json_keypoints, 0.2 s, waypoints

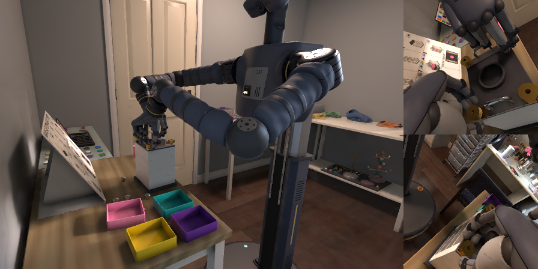R 427 -218 191, 0 0 -100, -41 91 0, 26, tips 13 26 124, 24 67 125, 6 67 125, -10 40 61, -21 39 55. L 492 -86 190, 0 1 -100, -40 92 1, 24, tips 17 -28 124, 23 -68 125, 6 -67 125, -9 -40 61, -21 -40 55. Base. Camera 649 680 437, -41 -87 -26, -91 42 3
{"right": {"points": [427.0, -218.6, 310.7, 436.0, -239.3, 190.7, 417.5, -197.6, 190.8], "thumb": [13.2, 26.4, 124.3], "index": [23.8, 67.3, 125.2], "middle": [6.0, 66.9, 124.8], "ring": [-9.5, 39.8, 60.8], "little": [-21.4, 39.3, 55.2]}, "left": {"points": [492.7, -86.4, 309.5, 483.4, -65.3, 189.7, 501.3, -105.9, 189.4], "thumb": [16.8, -27.8, 124.1], "index": [23.2, -67.5, 125.3], "middle": [6.1, -66.7, 124.8], "ring": [-9.5, -39.9, 60.6], "little": [-21.5, -39.7, 54.6]}, "base": [0.0, 0.0, 0.000]}

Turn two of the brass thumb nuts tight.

{"right": {"points": [427.3, -218.6, 310.6, 444.1, -232.6, 190.5, 409.8, -204.7, 190.6], "thumb": [15.2, 28.4, 124.3], "index": [23.8, 65.3, 125.2], "middle": [6.0, 65.9, 124.8], "ring": [-9.5, 39.8, 65.8], "little": [-21.4, 39.3, 59.2]}, "left": {"points": [493.1, -86.5, 309.6, 475.4, -72.0, 189.8, 509.5, -99.9, 189.5], "thumb": [14.8, -27.8, 124.1], "index": [23.2, -65.5, 125.3], "middle": [6.1, -65.7, 124.8], "ring": [-9.5, -39.9, 66.6], "little": [-21.5, -38.7, 59.6]}}
